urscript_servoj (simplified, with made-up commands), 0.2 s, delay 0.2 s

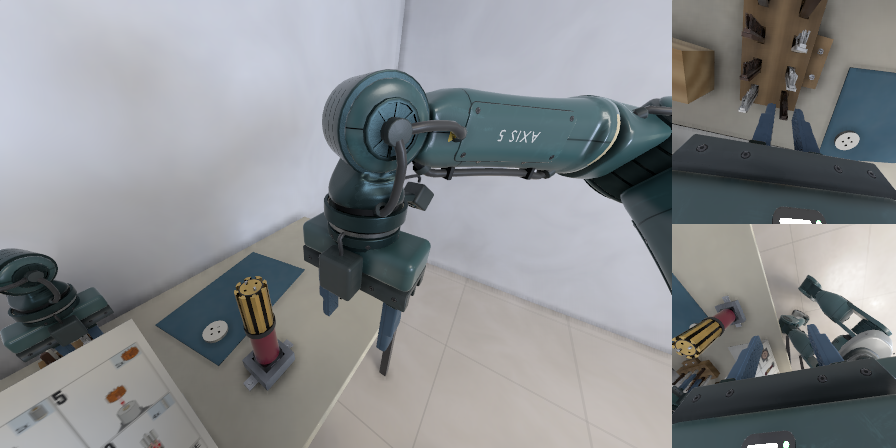R joints 117 29 -83 122 -59 94 141, 287 -63 304, 0 1 -100, -71 -70 -1, 64. L joints 107 70 -119 96 -86 76 -107, 444 417 95, 1 0 -100, 75 -66 1, 24. Torso joints 315. Base. Head -9 29. Camera 119 -14 529, 86 -13 -49, -15 -99 0
right: servoj([2.0403, 0.5108, -1.4414, 2.1297, -1.0322, 1.6377, 2.4570])
right: rq_move(108)
left: servoj([1.8599, 1.2296, -2.0816, 1.6750, -1.5007, 1.3187, -1.8754])
left: rq_move(198)
set_torso([0.315])
set_base([0.000, 0.000, 0.0000])
set_head([-0.1512, 0.5141])

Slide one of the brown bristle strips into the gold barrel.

left: servoj([1.8582, 1.2229, -2.0817, 1.6677, -1.4954, 1.3254, -1.8776])
left: rq_move(251)
set_base([0.000, 0.000, 0.0002])
